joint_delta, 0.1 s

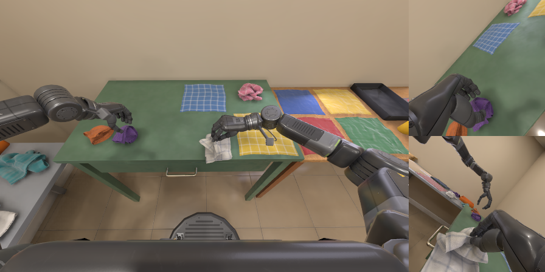R joints 55 45 -69 93 136 -49 -82, 420 -45 939, -3 59 -81, -4 81 59, 0, tips 16 41 125, 23 52 126, 4 48 126, -12 47 121, -27 49 110. L joints 109 76 -117 116 71 -46 32, 452 321 983, 0 0 -100, -96 28 0, 35, tips 15 -22 124, 21 -72 125, 4 -72 125, -13 -73 122, -27 -75 109. Torso joints 331. Base. Head 0 52. Camera 75 1 1415, 60 0 -80, 0 -100 0

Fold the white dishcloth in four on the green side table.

R463507529473528474449500t502533484i496480492m501492495l500500500 L500500500500500500500501t500501500i500499500m500500500r500500500l500499501 B500500500
